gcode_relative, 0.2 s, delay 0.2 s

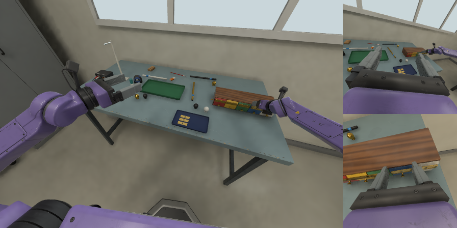R 705 -468 98, 77 -16 -62, -20 -98 0, 64. L 470 204 349, 81 -59 -7, -58 -81 5, 94. Base. Camera 129 9 572, 68 8 -73, 12 -99 0

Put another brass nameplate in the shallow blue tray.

T1 G91 G1 X7.0 Y-1.8 Z-8.8 A-0.2 B-0.3 C-0.2 S64.2
